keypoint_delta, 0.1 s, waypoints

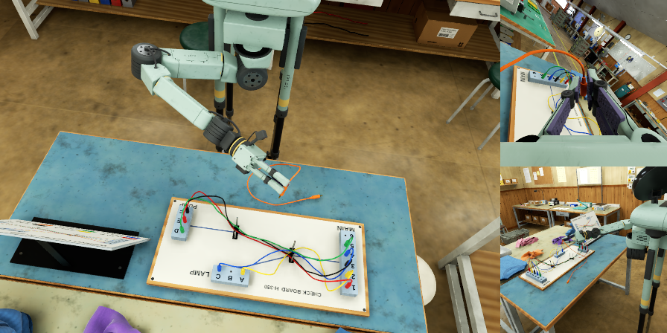R 131 817 523, 73 6 -68, -48 -65 -58, 10. Base. Camera 1860, 4 82 58, 100 -5 0

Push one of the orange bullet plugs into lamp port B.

R517548475461487458464504474 B500500500
